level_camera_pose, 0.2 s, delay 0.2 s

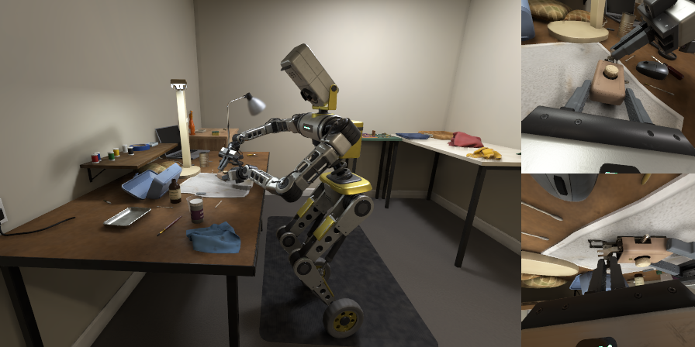R -228 370 1391, -46 75 -47, 79 11 -60, 9. L -170 393 1304, -59 34 74, 78 0 62, 60. Base. Camera 424, 0 28 96, 100 0 0
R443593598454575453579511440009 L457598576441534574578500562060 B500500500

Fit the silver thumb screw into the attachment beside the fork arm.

R442593598461576448580500440000 L457598576441534573578500562045
